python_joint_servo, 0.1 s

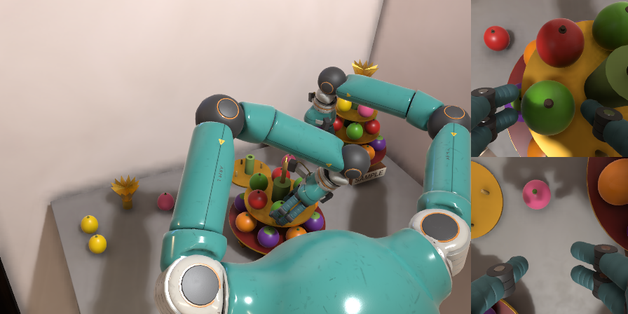R joints 118 67 -82 84 -85 81 -47, 627 -235 152, 20 0 -98, 1 -100 0, 36, tips 0 -27 146, 12 26 147, -12 26 146. L joints 146 16 -92 101 -78 99 67, 382 -57 162, 38 42 -83, 74 -67 0, 53, tips 0 36 146, 12 -34 147, -12 -35 147. Torso joints 386. Base. Camera -392 331 967, 75 -25 -61, -27 -96 6
right.servo_j([2.059, 1.170, -1.435, 1.474, -1.490, 1.415, -0.819])
right.gripper.move(0.036)
right.move_thumb(0.000, -0.027, 0.146)
right.move_index(0.012, 0.026, 0.147)
right.move_middle(-0.012, 0.026, 0.146)
left.servo_j([2.547, 0.284, -1.607, 1.758, -1.364, 1.728, 1.172])
left.gripper.move(0.053)
left.move_thumb(0.000, 0.036, 0.146)
left.move_index(0.012, -0.034, 0.147)
left.move_middle(-0.012, -0.035, 0.147)
torso.move(0.386)
base.move(0.000, 0.000, 0.000)

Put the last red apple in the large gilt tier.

right.move_middle(-0.012, 0.027, 0.147)
left.servo_j([2.569, 0.320, -1.572, 1.765, -1.331, 1.747, 1.161])
left.gripper.move(0.055)
left.move_thumb(0.000, 0.037, 0.146)
left.move_index(0.012, -0.035, 0.147)
left.move_middle(-0.012, -0.037, 0.147)
